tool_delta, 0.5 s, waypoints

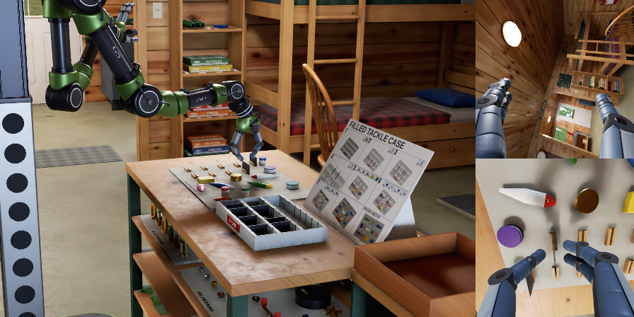R 37 648 2433, -5 100 -2, -92 -5 -38, 27, tips 0 -23 145, 12 21 147, -12 21 147. L -421 240 2963, 35 -29 89, 10 96 27, 126, tips 0 75 145, 12 -74 147, -12 -74 147. Base. Camera 718, 0 26 97, 100 -1 0

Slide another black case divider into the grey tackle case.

R502501504500500500498t500502500i500498500m500498500 L500500500i500500500m500500500 B500500500
